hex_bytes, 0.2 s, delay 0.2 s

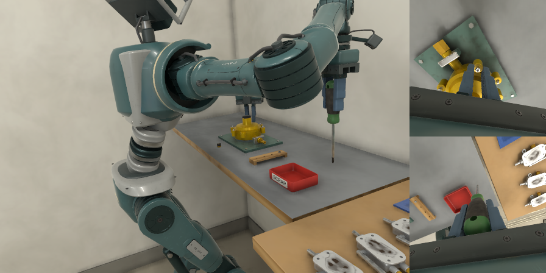R 286 151 652, -1 100 -2, 15 -2 -99, 32. L 169 304 1196, 0 100 -1, 91 -1 -40, 15. Base. Camera 380, -3 29 96, 99 11 0

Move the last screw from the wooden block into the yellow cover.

800800800800800800FFF6CC8DD6A38017F4883D22800800800
